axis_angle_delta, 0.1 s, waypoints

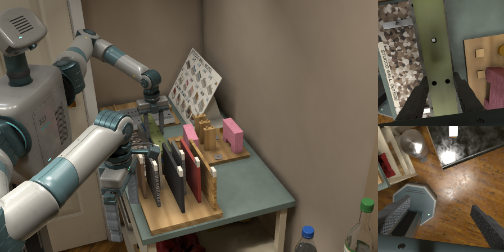R 439 -282 380, 0 0 -100, 0 -100 0, 128. L 275 557 101, 0 1 -100, 88 48 0, 50. Base. Camera 784 -1100 1146, -18 84 -51, 98 19 -4

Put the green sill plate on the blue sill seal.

right position: 0.0 0.0 0.0
left position: 0.0 0.1 -0.5; rotation: -0.52 -0.85 -0.07 0.6; gripper: 3.9
base: 0.0 0.0 0.0
